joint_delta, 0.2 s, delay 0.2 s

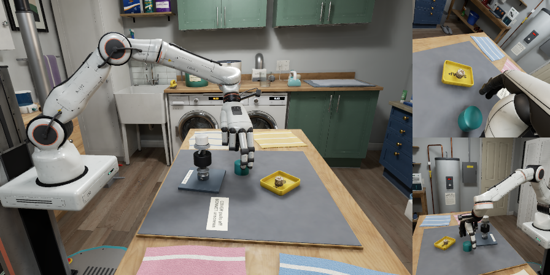R joints -21 39 74 -64 92 82, 711 110 942, -2 0 -100, 24 -97 -1, 126, tips 21 -8 177, 34 140 178, 9 141 179, -14 57 93, -30 55 85. Torso joints 486. Camera 698 -741 1331, -12 93 -35, 99 12 -3

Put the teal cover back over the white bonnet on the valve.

R501501507500490509495t500505500i500496500m500496500r500500500l500500500
